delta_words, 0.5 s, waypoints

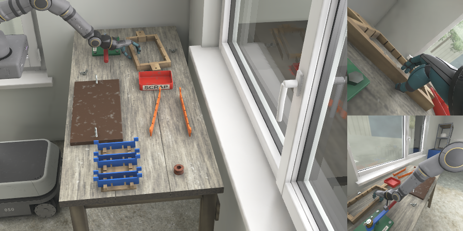R -186 1126 2006, 47 88 13, 84 -48 24, 37, tips 9 14 105, 20 63 105, 5 64 105. Base. Camera 1151, 1 60 80, 100 -1 0

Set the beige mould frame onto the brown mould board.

R left 4 down 3 away 23 cw 1 open 5t507494500i500499500m500499500 B500500500
